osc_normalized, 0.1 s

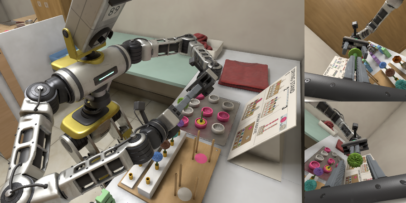R 421 20 1096, 0 100 0, 57 0 82, 54. L 421 78 1096, 0 -100 0, -56 0 -83, 5. Base. Camera 655 -426 1489, -49 63 -60, 81 59 -4

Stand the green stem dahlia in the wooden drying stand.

[0.000, 0.019, -0.002, 0.000, 0.000, 0.000, 0.03, -0.002, -0.016, 0.000, 0.000, 0.000, 0.000, 0.90, 0.000, 0.000, 0.000]
